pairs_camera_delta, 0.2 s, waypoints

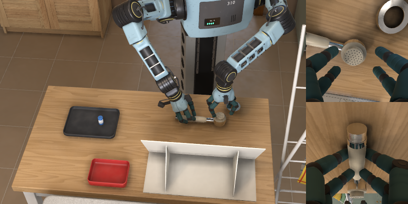R 155 64 2033, 47 64 61, 11 -73 67, 18, tips 18 -17 130, 19 17 130, -19 11 129, -19 -12 129. L 283 34 1986, 4 67 74, 99 -13 6, 55, tips 19 35 131, 19 -36 131, -19 -36 131, -19 35 131. Base. Camera 1562, -3 -68 -73

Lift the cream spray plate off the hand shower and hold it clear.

R: position x=+0 y=+0 z=+1 rotation rx=+0.2 ry=-0.9 rz=+0.7 grip=-15 thumb thumb_x=+0 thumb_y=+30 thumb_z=-18 index index_x=+1 index_y=-44 index_z=-40 middle middle_x=+1 middle_y=-31 middle_z=-18 ring ring_x=+1 ring_y=+31 ring_z=-18 | L: position x=-5 y=+19 z=+12 rotation rx=-0.9 ry=-0.2 rz=+0.3 grip=+1 thumb thumb_x=+0 thumb_y=+0 thumb_z=+0 index index_x=+0 index_y=+0 index_z=+0 middle middle_x=+0 middle_y=+0 middle_z=+0 ring ring_x=+0 ring_y=+0 ring_z=+0 | base forward=+0 left=+0 turn_left=+0.0
